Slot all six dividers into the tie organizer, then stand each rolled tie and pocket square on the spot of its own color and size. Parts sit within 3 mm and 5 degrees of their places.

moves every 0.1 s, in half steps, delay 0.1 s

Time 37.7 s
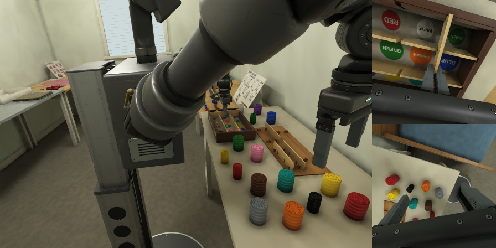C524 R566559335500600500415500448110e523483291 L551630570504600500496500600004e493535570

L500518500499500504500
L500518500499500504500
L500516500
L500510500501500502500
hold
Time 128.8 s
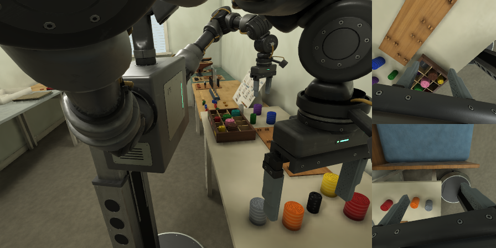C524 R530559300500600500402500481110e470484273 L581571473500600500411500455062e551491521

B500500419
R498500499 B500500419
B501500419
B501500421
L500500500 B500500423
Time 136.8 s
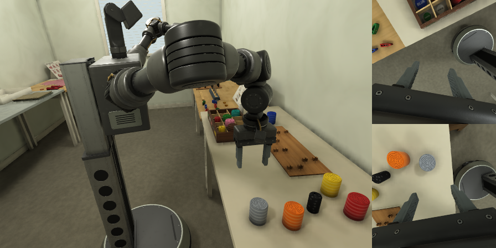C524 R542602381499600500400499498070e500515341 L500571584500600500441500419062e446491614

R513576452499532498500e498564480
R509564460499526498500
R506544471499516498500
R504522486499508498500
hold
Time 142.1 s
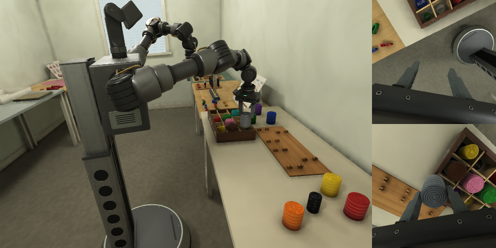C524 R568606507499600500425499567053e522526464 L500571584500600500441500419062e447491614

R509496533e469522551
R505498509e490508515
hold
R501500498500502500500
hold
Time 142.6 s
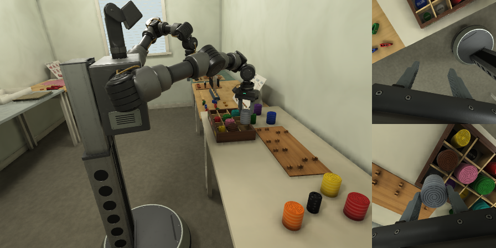C524 R569605511500600500426500567053e518529470 L500571584500600500441500419062e446491614

hold
R500522500
R502546499
R502568499
R502576499
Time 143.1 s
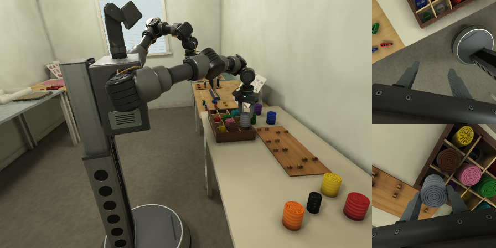C524 R569613511500600500426500568053e518534471 L500571584500600500441500419062e446491614

R500570500
R500552500
R500528500
R500512500500500500510
R500504500
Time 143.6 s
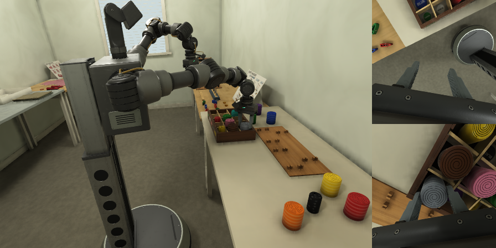C524 R569625511500600500426500568053e518543472 L500571584500600500441500419062e446491614

hold
hold
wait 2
R500476500
R501452496
R504436476
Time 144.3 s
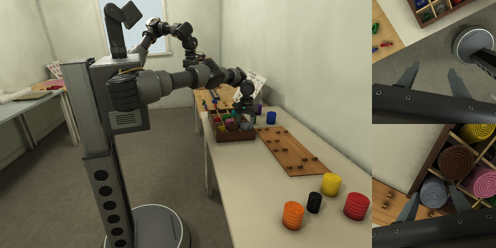C524 R569622511500600500426500568063e519539471 L500571584500600500441500419062e446491614

R507438452
R513458421
R516482398500500500489
R518498389
R517500387
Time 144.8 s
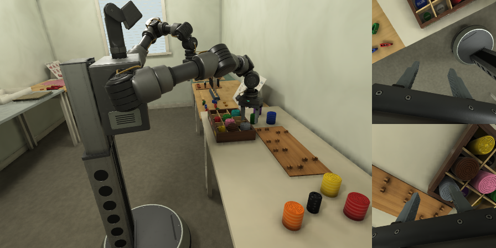C524 R572612494500600500426500568052e531525447 L500571584500600500441500419062e446491614

R517500387
R517500387
R517500385
R519500386
R519500386
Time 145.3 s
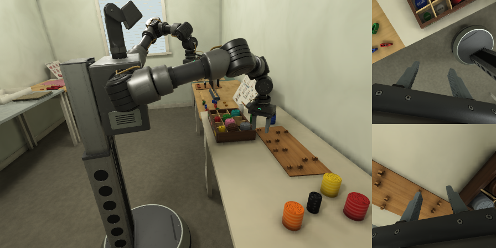C524 R577612465500600500426500568052e537522420 L500571584500600500441500419062e446491614

R517500387
R517498387
R517498387
R518500389
R517500387
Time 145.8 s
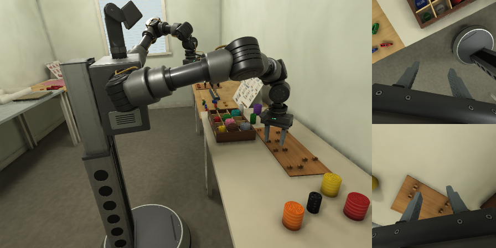C524 R582612435500600500426500568052e535520398 L500571584500600500441500419062e446491614

R518500389e489512434
R518500389
R519500386
R519500386
R518500389
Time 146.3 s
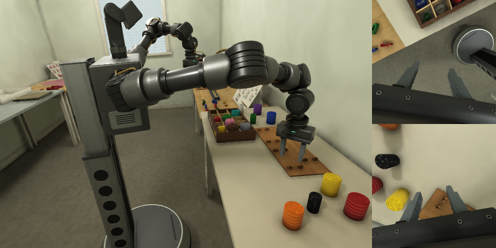C524 R587612406500600500426500568052e532523383 L500571584500600500441500419062e446491614

R519502391e490520463
R517508391
R516518404
R511532438
R505542474e505542496
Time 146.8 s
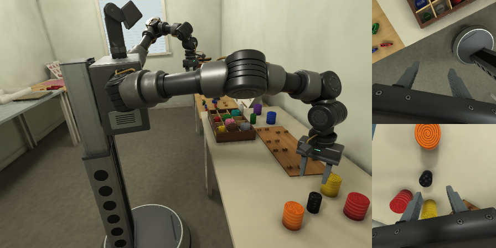C524 R591615379500600500426500568052e531529378 L500571584500600500441500419062e446491614

R501530496e503530497
R500512500
hold
hold
hold
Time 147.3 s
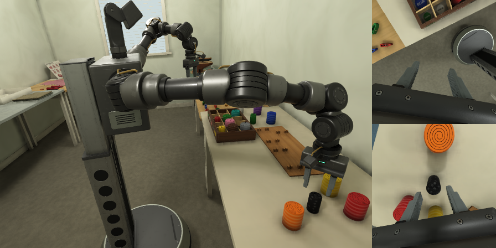C524 R592620378500600500426500568052e532533377 L500571584500600500441500419062e447491614

hold
R502516499
R504532499
R502540499
R502536499
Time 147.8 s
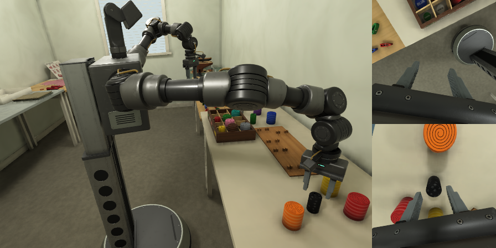C524 R592625378500600500426500568052e533536379 L500571584500600500441500419062e447491614

R500524500
R500512500e501516502
Re500512500
hold
hold
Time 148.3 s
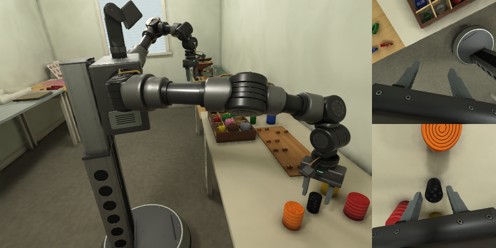C524 R592628378500600500426500568052e533540379 L500571584500600500441500419062e447491614

R499500498500498500479
hold
hold
hold
hold
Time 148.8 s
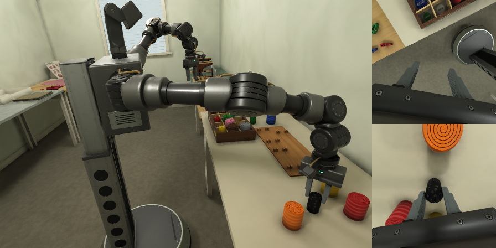C524 R592628378500600500426500567035e533540379 L500571584500600500441500419062e447491614

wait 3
R499476502
R497450505
R493426519502502499500
R484416540
R475424565500502500500
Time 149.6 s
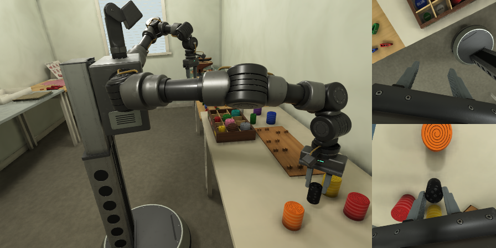C524 R591615382501600501426500568035e531531376 L500571584500600500441500419062e447491614

R468440584498504501500e491446498
R463462596501506502500e495460506
R463476604501506502500e498466515
R461490603501506502500e505476524
R461496605e509484531
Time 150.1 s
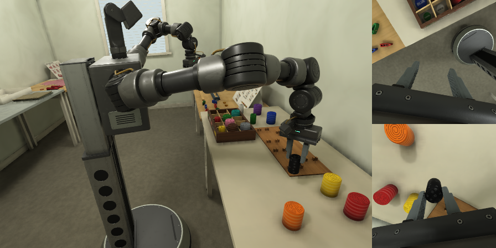C524 R582606406500600500430501571035e530520378 L500571584500600500441500419062e447491614

R461500605502504499500e511494532
R461500605502506499500e512488542
R459500605500506500500e513484552
R459500605501506502500e513484559
R461498605501506502500e513494561
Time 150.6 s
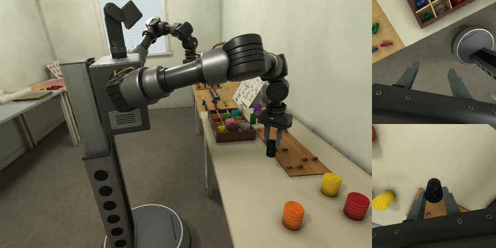C524 R571606433500600500433500574035e533517390 L500571584500600500441500419062e447491614

R461498605500506500500e514500563
R461500605500506500500e513504567
R461500605502504499500e511502574
R461500605502504499500e503486582
R459500605500506500500e500486585
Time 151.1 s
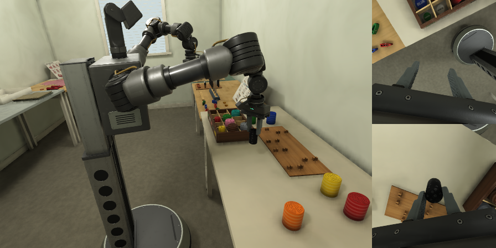C524 R561606460500600500437500577035e535516408 L500571584500600500441500419062e447491614

R459500605500506500500e499496590
R459500605500506500500e496504588
R461500605500506500500e491504590
R461500603
R461498605502504499500
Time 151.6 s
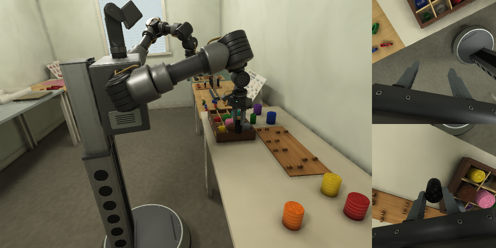C524 R551606487500600500441501580035e533516432 L500571584500600500441500419062e447491614

R461498605502506499500
R461500605500506500500
R461500605500506500500
R463500602500506500500
R464500598
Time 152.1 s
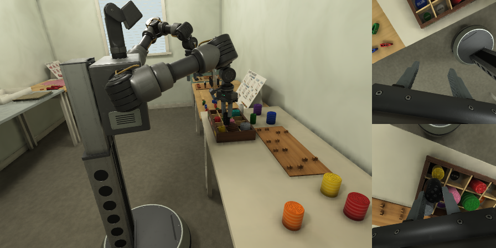C524 R541606514500600500445500583035e525519457 L500571584500600500441500419062e447491614

R469500582502504499500
R477498559
R489498528
R498500509
R502500499
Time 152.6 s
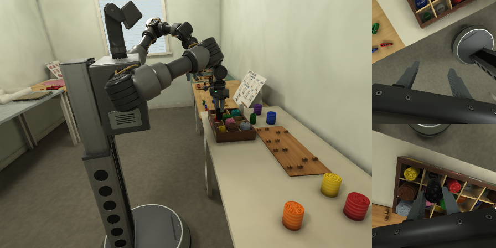C524 R536606527500600500447500584035e517522470 L500571584500600500441500419062e447491614

hold
hold
R499522496
R499546496
R499568496
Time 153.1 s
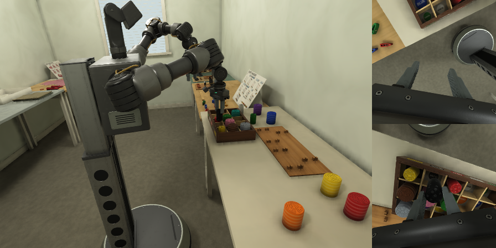C524 R536610527500600500446500584035e518525470 L500571584500600500441500419062e446491614

R500576500
R498570501
R498552501
R499530498
R499512498500500500510
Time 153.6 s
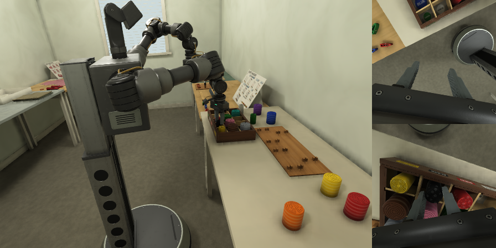C524 R536625527500600500446500584035e519535471 L500571584500600500441500419062e446491614

R500502500500500500509
hold
hold
R500500500
hold
hold
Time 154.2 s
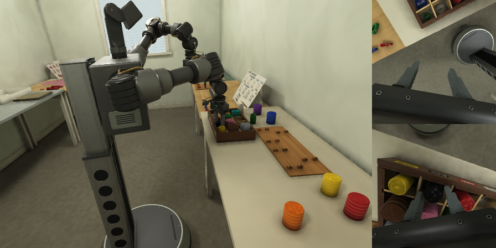C524 R536626527500600500446500584044e518535471 L500571584500600500441500419062e447491614

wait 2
R500474500
R501450496
R505432476
R510436447
R516458418e545454416
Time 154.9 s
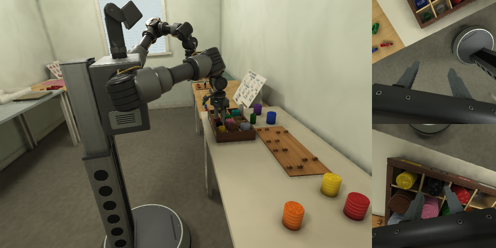C524 R536616524500600500446500584044e522526465 L500571584500600500441500419062e446491614

R522484394498500501526
R523498385
R523500385
R521500386
R521500386
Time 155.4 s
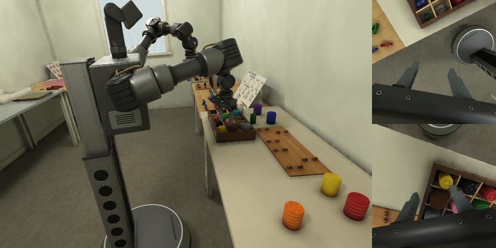C524 R542612497500600500446500584070e534522437 L500571584500600500441500419062e447491614

R523500385500500500500
R523500385
R523500385e505488393
R521500386
R521500386
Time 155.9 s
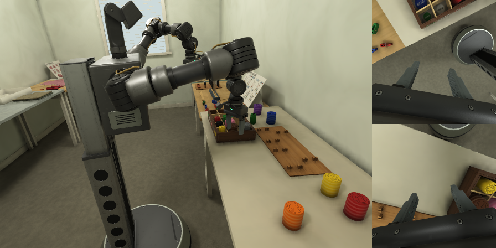C524 R548612467501600500446500584070e536520409 L500571584500600500441500419062e447491614

R523500385
R523500385
R521500386
R523500385e472496408
R523498385e469498413
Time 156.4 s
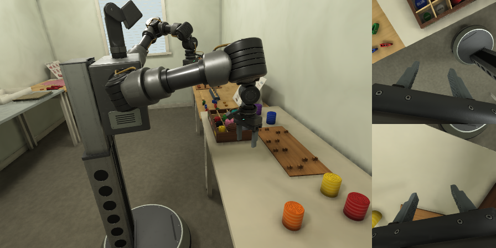C524 R554612437500600500446500584070e531520383 L500571584500600500441500419062e447491614

R522498388e466498418
R521500386
R523500385
R523500385
R524500387
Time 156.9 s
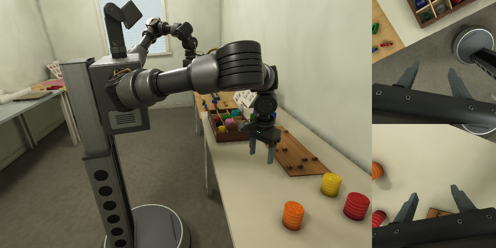C524 R560612408500600500446500584070e522521363 L500571584500600500441500419062e447491614

R521500386
R522500388e469502459
R523500385
R524502387
R520510394
